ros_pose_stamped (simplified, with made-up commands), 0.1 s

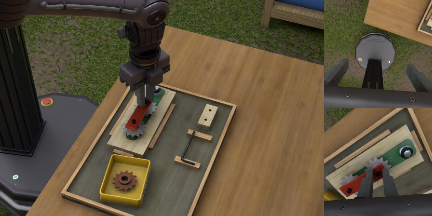R 416 -330 79, 0 0 -100, 66 75 0, 17. L 308 -9 314, 0 0 -100, 0 -100 0, 110. Camera 567 -1182 956, -9 68 -72, 99 14 1
right_pose: {position: {x: 0.4158, y: -0.3296, z: 0.0785}, orientation: {x: -0.351, y: -0.936, z: 0.001, w: 0.001}}
right_gripper: {position: 0.0170}
left_pose: {position: {x: 0.3075, y: -0.0086, z: 0.3141}, orientation: {x: -1.000, y: 0.000, z: 0.001, w: 0.001}}
left_gripper: {position: 0.1100}

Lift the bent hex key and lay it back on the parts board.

right_pose: {position: {x: 0.4168, y: -0.3305, z: 0.0865}, orientation: {x: -0.304, y: -0.953, z: 0.000, w: -0.002}}
right_gripper: {position: 0.0239}
left_pose: {position: {x: 0.3076, y: -0.0086, z: 0.3141}, orientation: {x: -1.000, y: 0.000, z: 0.000, w: 0.001}}
